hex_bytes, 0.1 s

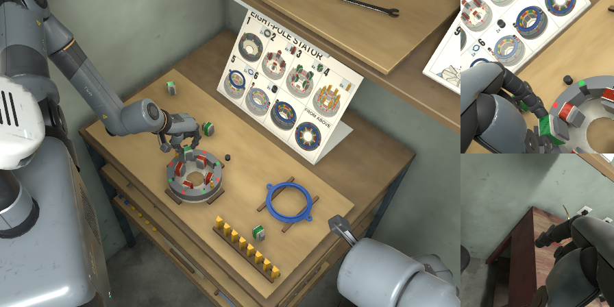R 252 706 241, 0 100 0, 95 0 31, 71, tips 17 -13 122, 29 105 124, 6 44 75, -13 40 67. L -127 1092 792, -1 100 -1, -77 -1 -64, 9, tips 16 -28 123, 25 -62 125, 6 -45 64, -14 -42 56. Base. Camera 1200, 0 82 57, 100 1 0

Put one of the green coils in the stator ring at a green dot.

80080080080080080042E80080080080080080080080080080080080080380982480B8087F5FFF800800800800800800800800800800800800800800800
